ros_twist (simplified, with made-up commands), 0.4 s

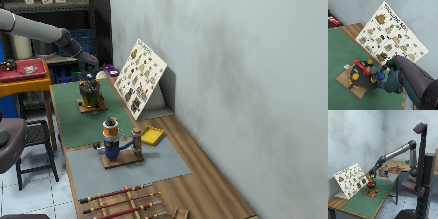R 379 393 175, 0 0 -100, 88 48 0, 16, tips 11 25 124, 20 67 126, 6 45 69, -10 42 62, -21 40 56. Base. Camera 639 -1053 794, 5 88 -48, 100 -5 3

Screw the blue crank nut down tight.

twist: {linear: {x: 0.000, y: 0.000, z: 0.000}, angular: {x: 0.00, y: 0.00, z: 0.00}}
gripper: {position: 0.000}
thumb: {thumb_x: 0.006, thumb_y: 0.034, thumb_z: -0.002}
index: {index_x: -0.002, index_y: -0.033, index_z: -0.007}
middle: {middle_x: 0.000, middle_y: 0.000, middle_z: 0.000}
ring: {ring_x: 0.000, ring_y: 0.000, ring_z: 0.000}
little: {little_x: 0.000, little_y: 0.000, little_z: 0.000}
cmd_vel: {linear: {x: 0.000, y: 0.000}, angular: {z: 0.000}}
